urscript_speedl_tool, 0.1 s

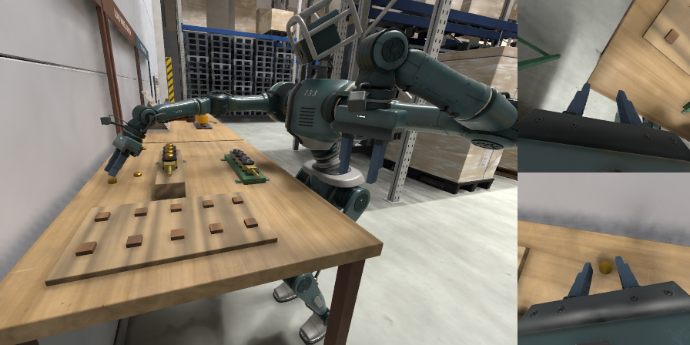R -466 265 716, -43 80 -41, -68 0 73, 42. L 197 144 430, 0 100 1, -62 -1 78, 48. Base. Camera 307, 1 33 94, 100 -4 0

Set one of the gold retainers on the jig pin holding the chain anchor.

speedl(in_tool([-0.036, -0.004, 0.043, 0.00, 0.00, 0.00]), a=5) # right
rq_move(157) # right
speedl(in_tool([0.000, 0.000, 0.000, 0.00, 0.00, 0.00]), a=5) # left
rq_move(143) # left
set_base([0.000, 0.000, 0.00])
